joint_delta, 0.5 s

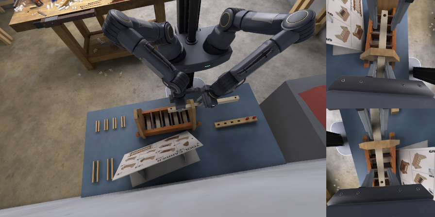R joints 24 38 41 106 -52 62 -45, 448 -180 207, 0 0 -100, 100 -1 0, 38. L joints 9 60 44 99 -48 37 -32, 449 -74 177, -1 -50 -86, -100 0 1, 20. Torso joints 589. Base. Camera 794 -241 947, -43 -3 -90, 15 98 -10

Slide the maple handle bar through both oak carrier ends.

R511539483511454462517500 L500502500499500500499480 B500500500
